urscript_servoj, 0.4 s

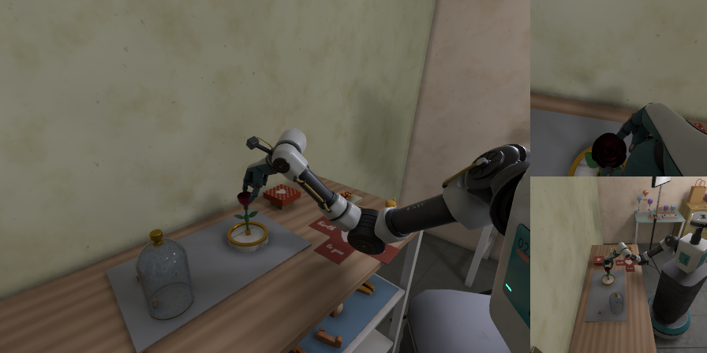R joints 38 29 108 14 -99 59, 572 -397 176, 31 25 -92, 64 -77 1, 23, tips 15 21 124, 15 74 125, 6 44 70, -10 41 62, -21 39 56. Torso joints 269. Base. Camera 321 293 540, 25 -89 -38, -97 -26 -3
servoj([0.6637, 0.5085, 1.8807, 0.2384, -1.7232, 1.0299])
rq_move(194)
set_thumb([0.015, 0.021, 0.124])
set_index([0.015, 0.074, 0.125])
set_middle([0.006, 0.044, 0.070])
set_ring([-0.010, 0.041, 0.062])
set_little([-0.021, 0.039, 0.056])
set_torso([0.269])
set_base([0.000, 0.000, 0.0000])

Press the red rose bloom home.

servoj([0.6712, 0.5058, 1.8840, 0.2366, -1.7338, 1.0280])
rq_move(231)
set_thumb([0.016, 0.030, 0.122])
set_index([0.016, 0.064, 0.123])
set_middle([0.006, 0.044, 0.066])
set_ring([-0.010, 0.041, 0.058])
set_little([-0.021, 0.040, 0.053])
set_base([0.000, 0.000, 0.0002])
